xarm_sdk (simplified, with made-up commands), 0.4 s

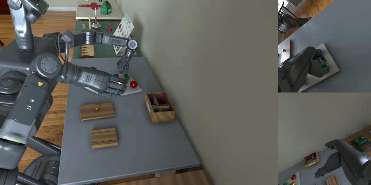R 387 -189 397, 32 77 -55, 91 -41 -4, 96, tips 15 -12 123, 21 106 124, 4 106 125, -13 107 122, -28 104 102. L 415 481 40, 23 11 -97, 88 40 26, 10, tips 15 -29 124, 15 -64 126, 6 -44 74, -10 -41 66, -21 -39 59. Base. Camera 457 -798 782, 5 81 -58, 100 -1 7
right.set_servo_cartesian([387.1, -189.4, 397.4, -175.6, -56.8, 62.3])
right.set_gripper_position(850)
right.move_thumb(14.9, -12.1, 123.1)
right.move_index(21.1, 105.6, 124.2)
right.move_middle(3.9, 106.3, 125.3)
right.move_ring(-12.6, 106.7, 121.6)
right.move_little(-28.1, 104.4, 102.2)
left.set_servo_cartesian([414.8, 480.6, 39.8, 165.1, 0.0, 114.6])
left.set_gripper_position(85)
left.move_thumb(15.0, -29.2, 124.5)
left.move_index(15.3, -64.0, 125.6)
left.move_middle(6.1, -43.6, 74.1)
left.move_ring(-9.8, -40.7, 65.6)
left.move_little(-20.9, -38.9, 59.3)
base.move(0.0, 0.0, 0.0)

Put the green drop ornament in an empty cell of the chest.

right.set_servo_cartesian([386.9, -189.4, 397.5, -175.4, -56.9, 62.2])
left.set_servo_cartesian([414.8, 480.5, 29.9, 165.1, 0.2, 114.6])
left.move_thumb(15.2, -29.6, 124.1)
left.move_index(15.0, -64.2, 125.6)
left.move_middle(6.1, -43.7, 74.0)
left.move_ring(-9.8, -40.7, 65.4)
left.move_little(-21.0, -38.9, 58.7)
